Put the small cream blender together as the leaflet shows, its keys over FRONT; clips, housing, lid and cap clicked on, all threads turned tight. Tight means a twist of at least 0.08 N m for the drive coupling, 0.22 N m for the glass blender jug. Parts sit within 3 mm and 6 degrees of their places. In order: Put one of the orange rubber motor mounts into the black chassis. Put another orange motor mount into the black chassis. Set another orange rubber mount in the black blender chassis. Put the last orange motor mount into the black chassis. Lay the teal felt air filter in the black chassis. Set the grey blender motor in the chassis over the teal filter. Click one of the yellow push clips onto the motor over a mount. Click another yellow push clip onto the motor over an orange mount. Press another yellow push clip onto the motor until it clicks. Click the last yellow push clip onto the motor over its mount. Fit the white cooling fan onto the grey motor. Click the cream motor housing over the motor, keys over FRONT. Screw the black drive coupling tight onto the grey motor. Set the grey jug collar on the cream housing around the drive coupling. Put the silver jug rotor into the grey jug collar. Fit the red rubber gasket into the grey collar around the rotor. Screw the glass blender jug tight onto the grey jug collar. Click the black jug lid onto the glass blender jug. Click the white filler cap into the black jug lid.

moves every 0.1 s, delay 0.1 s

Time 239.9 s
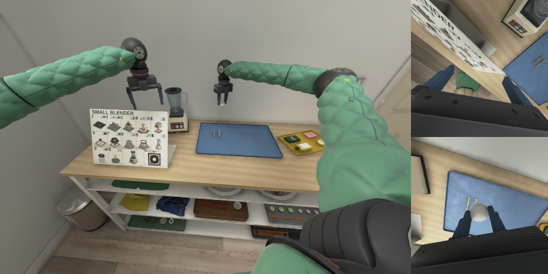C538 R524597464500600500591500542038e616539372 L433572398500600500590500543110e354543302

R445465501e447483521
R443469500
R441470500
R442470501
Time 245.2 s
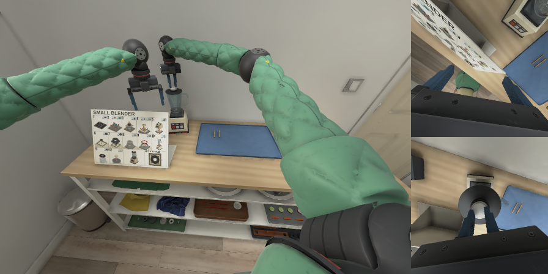C538 R448572468500600501591500542022e547526387 L434573399500600500590500543110e355544304

hold
R500503499
R501491499
R502475498500500500500
R505461493500500500538
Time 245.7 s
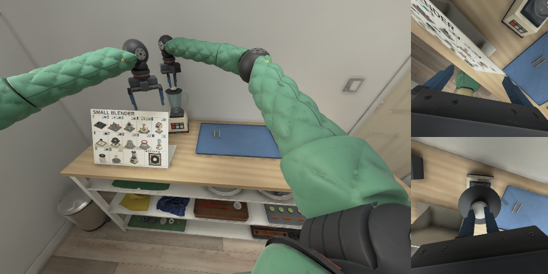C538 R448571468501600500591500542022e546525386 L434573399500600500590500543110e355544303

R517461482e508486496
R530470473e526489498
R542481469e542495498
R544489468e546500496
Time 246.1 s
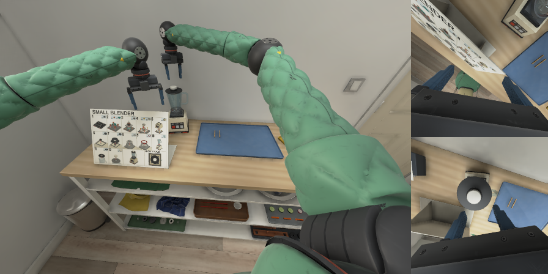C538 R456557461500600500591500542060e557518383 L435572398500600500590500543110e356543302

R544493468
R542494468
R534494473
R523495480
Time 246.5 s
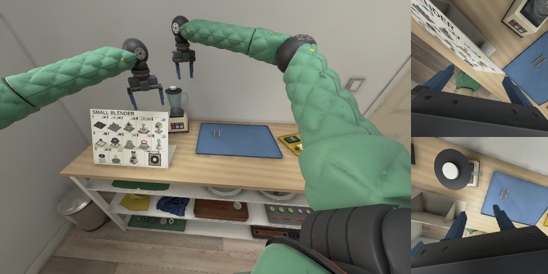C538 R474554449500600500591500542060e580516380 L434573398500600500590500543110e355543302

R511497488
R504498494500500500500
R500499498
hold
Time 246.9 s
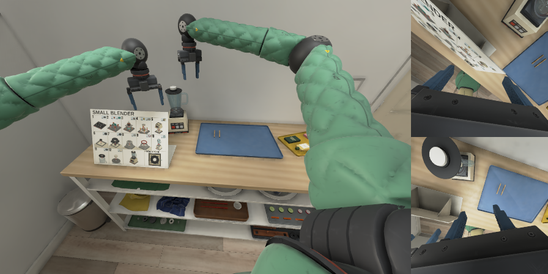C538 R480553444500600500591500542060e588517379 L434573398500600500590500543110e354543302

hold
hold
hold
hold
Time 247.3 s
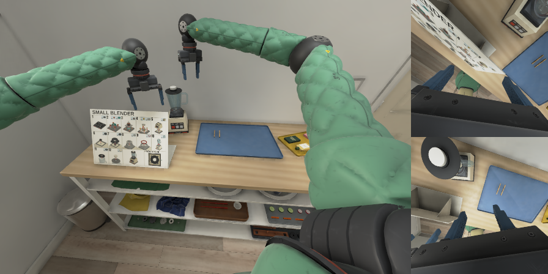C538 R480553444500600500591500542060e589517379 L434573398500600500590500543110e355543302

hold
hold
hold
hold
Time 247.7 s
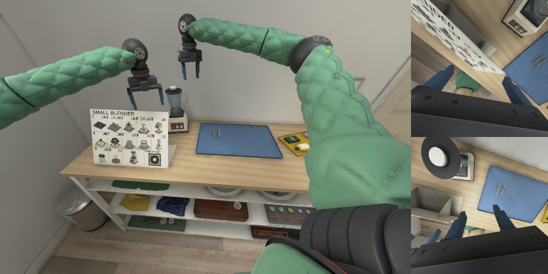C538 R480553444500600500591500542060e588517379 L434573398500600500590500543110e355543302

hold
hold
hold
hold
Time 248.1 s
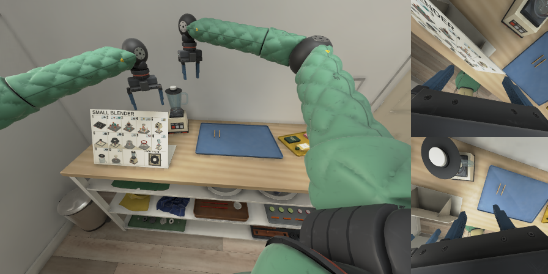C538 R480553444500600500591500542060e588517379 L434573398500600500590500543110e355543302

done
